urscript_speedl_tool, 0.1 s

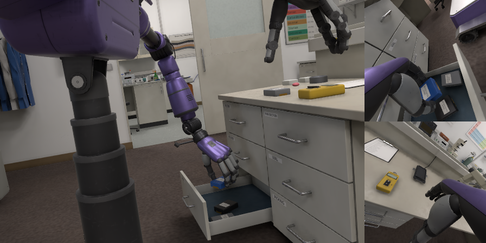R 375 -19 967, 0 100 0, 100 0 -5, 168, tips 26 -19 216, 37 182 218, 7 183 219, -22 184 213, -49 181 180. L 129 588 1595, 14 98 11, -63 0 78, 72, tips 27 -31 218, 37 -130 220, 7 -130 219, -22 -129 213, -49 -128 191. Camera 780, -2 15 99, 99 14 0

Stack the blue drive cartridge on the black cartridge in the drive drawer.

speedl(in_tool([0.000, 0.000, 0.000, 0.00, 0.00, 0.00]), a=5) # right
rq_move(0) # right
set_thumb([0.000, 0.000, 0.000]) # right
set_index([0.000, 0.000, 0.000]) # right
set_middle([0.000, 0.000, 0.000]) # right
set_ring([0.000, 0.000, 0.000]) # right
set_little([0.000, 0.000, 0.000]) # right
speedl(in_tool([-0.009, 0.046, 0.182, 0.00, 0.00, 0.00]), a=5) # left
rq_move(168) # left
set_thumb([0.000, 0.000, 0.000]) # left
set_index([0.000, 0.000, 0.000]) # left
set_middle([0.000, 0.000, 0.000]) # left
set_ring([0.000, 0.000, 0.000]) # left
set_little([0.000, 0.000, 0.000]) # left
